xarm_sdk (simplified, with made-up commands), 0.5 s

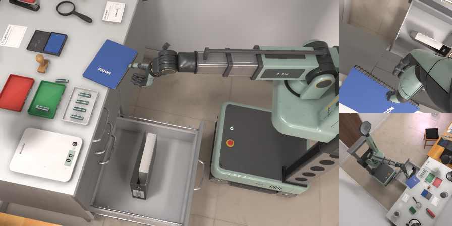R 756 103 910, 92 -19 -34, -33 7 -94, 43, tips 15 18 124, 21 75 126, 4 76 125, -12 76 121. Camera 527 836 2037, 3 -45 -89, -98 -19 6
arm.set_servo_cartesian([755.6, 103.2, 910.5, -109.9, 0.0, -101.9])
arm.set_gripper_position(381)
arm.move_thumb(15.2, 17.8, 124.2)
arm.move_index(21.0, 75.5, 125.5)
arm.move_middle(4.3, 76.1, 125.1)
arm.move_ring(-12.2, 76.0, 121.5)

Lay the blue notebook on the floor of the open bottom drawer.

arm.set_servo_cartesian([795.4, 95.5, 906.2, -109.9, -0.1, -102.7])
arm.set_gripper_position(248)
arm.move_thumb(15.3, 24.5, 124.2)
arm.move_index(21.0, 64.7, 125.6)
arm.move_middle(4.3, 66.6, 125.1)
arm.move_ring(-12.1, 66.6, 121.4)
